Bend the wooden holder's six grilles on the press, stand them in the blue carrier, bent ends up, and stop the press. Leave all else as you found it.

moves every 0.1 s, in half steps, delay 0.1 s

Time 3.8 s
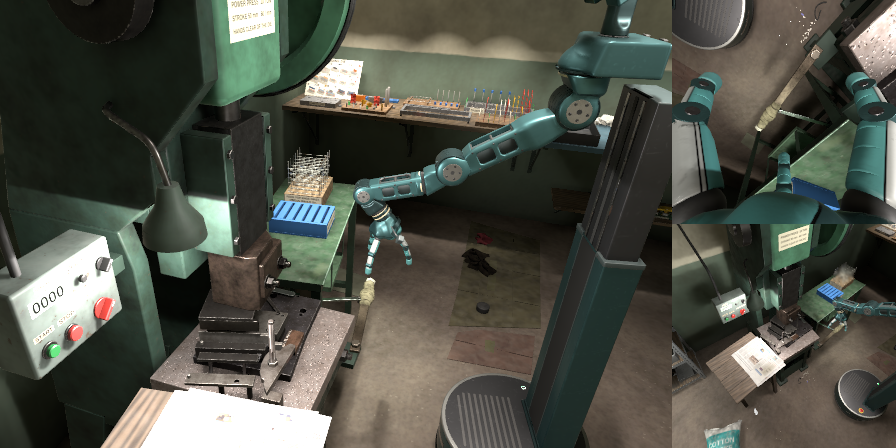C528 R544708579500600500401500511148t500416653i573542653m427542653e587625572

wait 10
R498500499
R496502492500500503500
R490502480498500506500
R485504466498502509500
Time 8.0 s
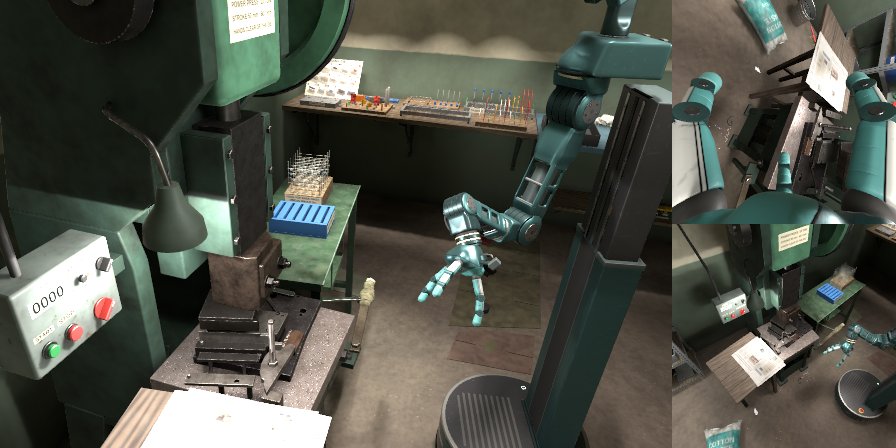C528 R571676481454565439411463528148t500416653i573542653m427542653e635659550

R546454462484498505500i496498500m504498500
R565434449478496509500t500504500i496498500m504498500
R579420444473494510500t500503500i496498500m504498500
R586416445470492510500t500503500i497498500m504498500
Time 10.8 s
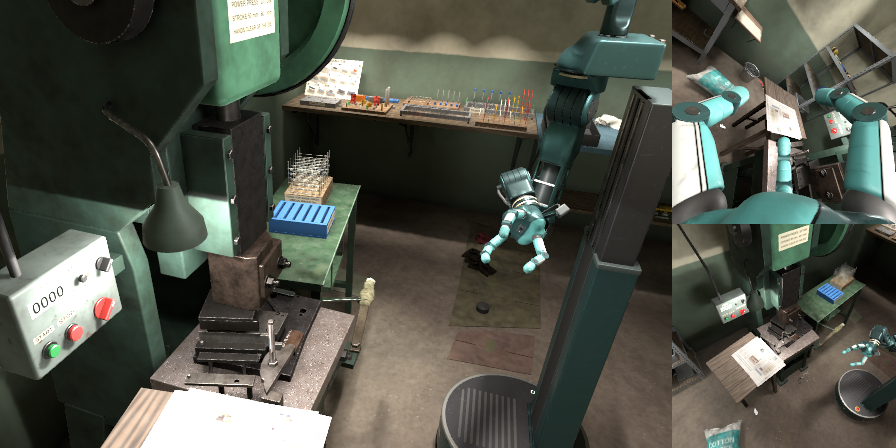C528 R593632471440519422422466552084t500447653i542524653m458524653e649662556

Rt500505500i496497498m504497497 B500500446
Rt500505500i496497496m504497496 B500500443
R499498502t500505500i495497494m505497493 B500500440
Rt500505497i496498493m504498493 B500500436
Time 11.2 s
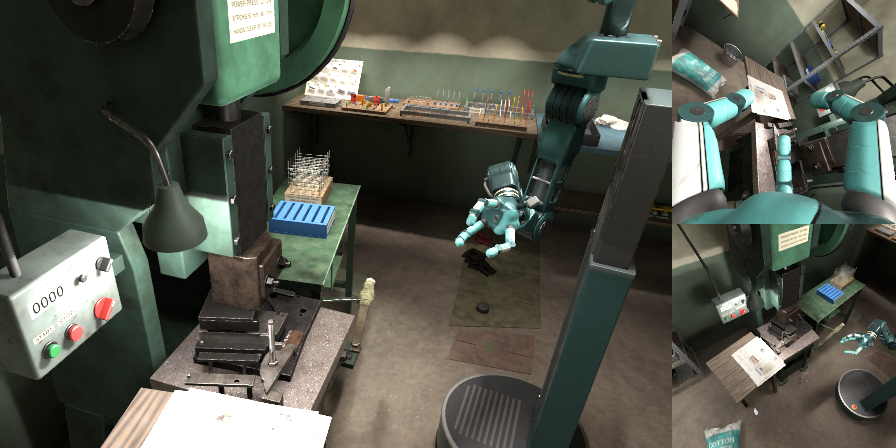C528 R580632486428519433431466564070t500453653i536521650m464521649e648662561

Rt500505495i496498493m504498493 B500500433
Rt500505494i496498493m504498493 B500500430
R502500501t500505493i496498493m504498493 B500500427
Rt500505494i496498495m504498496 B500500425
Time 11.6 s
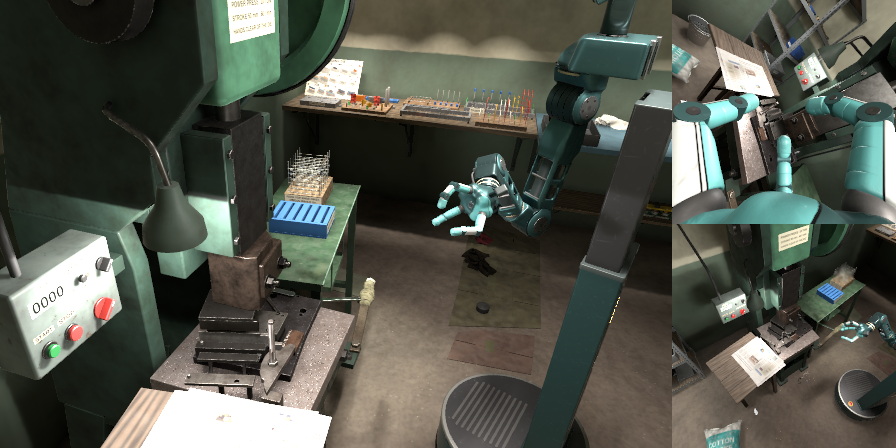C528 R566632508416519450446466577057t500460647i530518641m470517640e649662567

Rt500505494i496498497m504498498 B500500423
Rt500504495i496498499m504498500 B500500421
Rt500503495m505497499 B500500419
Rt500503497i495497500m505497500 B500500417
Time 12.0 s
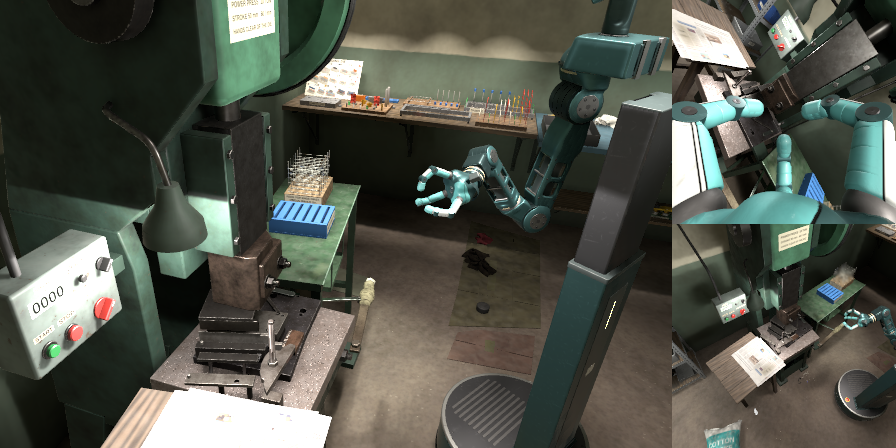C528 R558632535406519471466466588045t500466639i526515637m475515637e652662573

Rt500504498i495497500m505497500 B500500416
Rt500504499i495497500m504497500 B500500415
Rt500503500i495497500m505497500 B500500414
Rt500504500i495497500m505497500 B500500413
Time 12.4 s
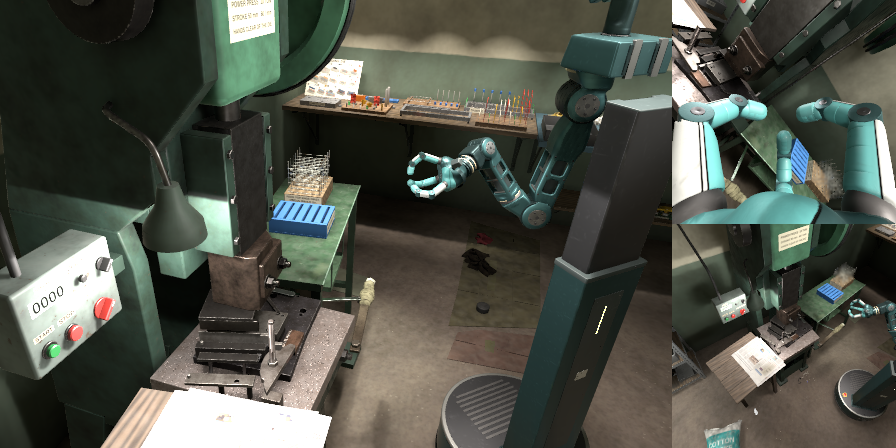C528 R555632566402519496489466593034t500471636i520512637m480511637e656662579

Rt500505500i495497500m505497500 B500500413
Rt500505500i495497500m505497500 B500500412
Rt500505500i495497500m505497500 B500500413
Rt500505500i495497500m505497500 B500500413
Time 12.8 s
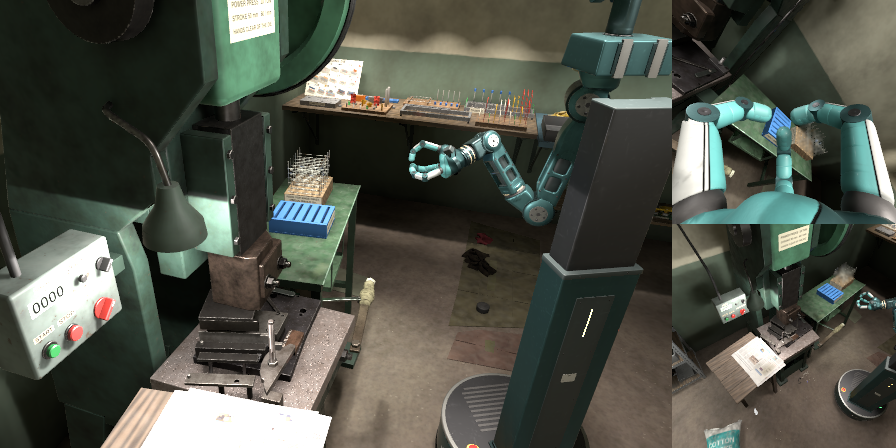C528 R561632598404519522514466593021t500476637i514508637m486508637e662662584

Rt500505500i495497500m505497500 B500500414
Rt500505500i495497500m505497500 B500500415
R500500500t500505500i495497500m505497500 B500500416
Rt500505499i495497499m505497499 B500500417
